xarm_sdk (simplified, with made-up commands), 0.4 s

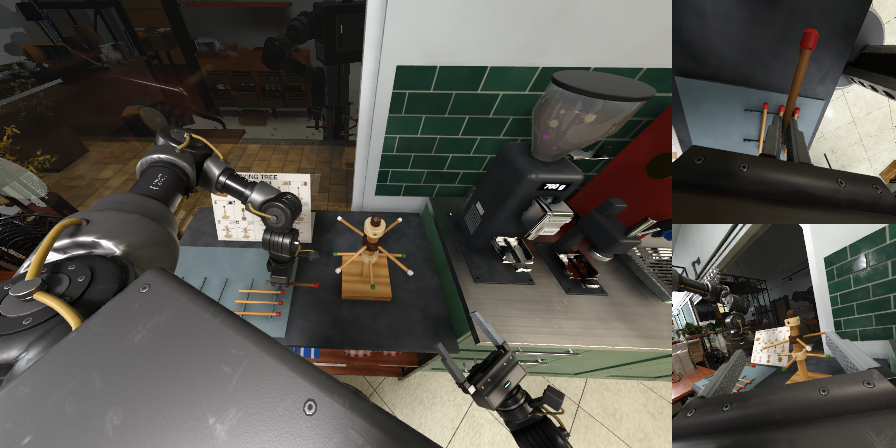R 373 -130 1092, 48 84 24, 87 -50 0, 110. L 333 329 958, -10 5 -99, -91 -41 8, 9. Base. Camera 119 37 1610, 58 31 -75, 47 -88 0
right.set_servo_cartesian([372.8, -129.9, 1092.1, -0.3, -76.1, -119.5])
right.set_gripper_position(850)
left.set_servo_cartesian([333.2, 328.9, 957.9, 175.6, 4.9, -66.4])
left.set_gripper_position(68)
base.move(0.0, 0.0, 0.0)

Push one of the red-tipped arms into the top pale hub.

right.set_servo_cartesian([372.6, -129.9, 1092.3, -0.2, -76.1, -119.5])
left.set_servo_cartesian([331.3, 223.7, 1024.5, 172.1, 5.0, -68.3])
left.set_gripper_position(0)
